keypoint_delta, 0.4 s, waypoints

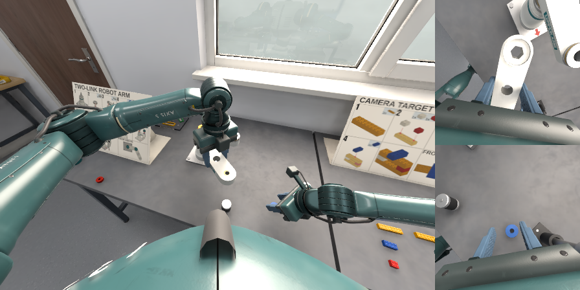R 199 506 230, -28 88 39, 79 -2 61, 51. L -5 364 302, -1 100 0, 86 1 50, 50. Base. Head 0 45. Camera 553, 0 71 71, 100 0 0

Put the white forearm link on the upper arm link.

R500500500 L588454531500499479505500525 B500500500
